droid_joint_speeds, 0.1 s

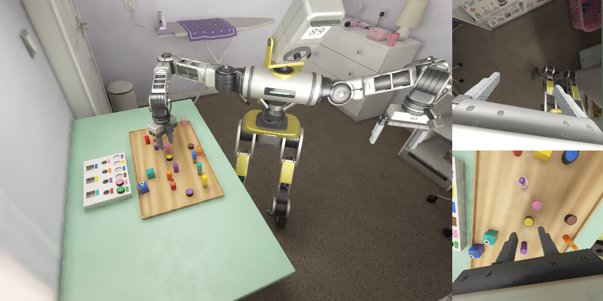R joints 90 111 -96 128 -93 86 -46, 242 -440 100, 0 0 -100, -90 44 0, 43. L joints 20 110 6 120 120 -102 31, 282 372 297, 0 0 -100, 0 -100 0, 110. Torso joints 338. Base. Camera 974 -52 781, -73 -13 -67, -19 98 3

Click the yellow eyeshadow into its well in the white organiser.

[-0.02, 0.01, -0.02, 0.01, -0.02, -0.03, 0.00, 0.61, 0.03, -0.02, -0.02, 0.00, -0.01, -0.01, 0.00, 0.00, 0.000, 0.000, 0.000, 0.00]
